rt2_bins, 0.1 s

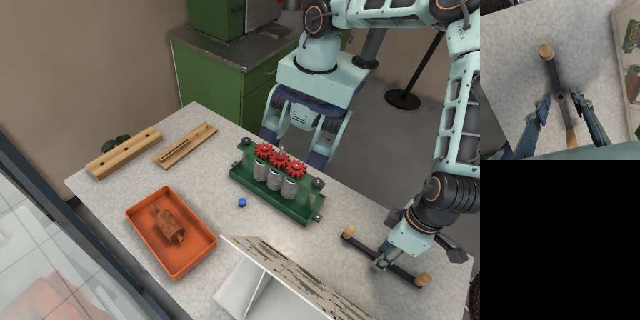R 425 435 28, 1 0 -100, 100 -4 1, 48. Base. Camera 857 280 671, -55 -38 -75, -60 80 2

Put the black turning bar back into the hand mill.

0 128 128 128 128 128 128 240 128 128 128
